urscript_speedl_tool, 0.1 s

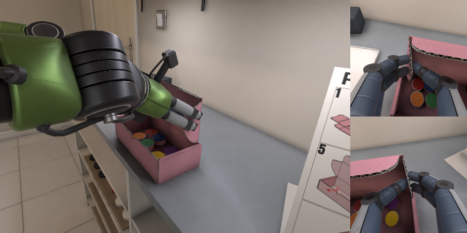R 39 173 376, 70 52 48, 56 1 -83, 0, tips 0 -7 143, 12 6 145, -12 9 145. L -87 173 545, 65 52 56, 67 -2 -75, 0, tips 0 10 144, 12 -5 144, -12 -5 145. Base. Camera 313, 2 42 91, 100 -5 0

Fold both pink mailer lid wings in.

speedl(in_tool([-0.060, 0.013, -0.015, 0.21, 0.21, -0.03]), a=5) # right
rq_move(255) # right
set_thumb([0.000, 0.000, 0.000]) # right
set_index([0.000, 0.000, 0.000]) # right
set_middle([0.000, 0.000, 0.000]) # right
speedl(in_tool([-0.053, -0.012, -0.021, -0.23, 0.22, 0.05]), a=5) # left
rq_move(255) # left
set_thumb([0.000, 0.000, 0.000]) # left
set_index([0.000, 0.000, 0.000]) # left
set_middle([0.000, 0.000, 0.000]) # left
set_base([0.000, 0.000, 0.00])
